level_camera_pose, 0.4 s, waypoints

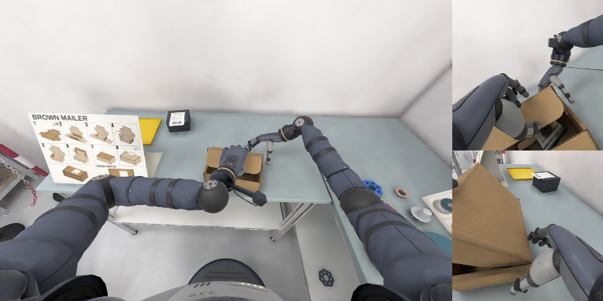R 141 551 443, -31 87 -39, -78 0 63, 91, tips 15 -6 125, 21 100 125, 4 100 125, -13 101 121, -28 100 104. L 63 438 331, 28 82 50, -23 56 -80, 34, tips 15 -13 124, 15 -81 126, 7 -44 74, -10 -40 66, -21 -39 60. Base. Head 1 49. Camera 1467, 0 76 65, 100 0 0
R535638361469587461422500563091t500500500i500500500m500500500r500500500l500500500 L516610333528582550477556420034t500500500i500500500m500500500r500500500l500500500 B500500500 E500500

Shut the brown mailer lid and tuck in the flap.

L516609334527584547476553419038t500503501i500498500r500501499
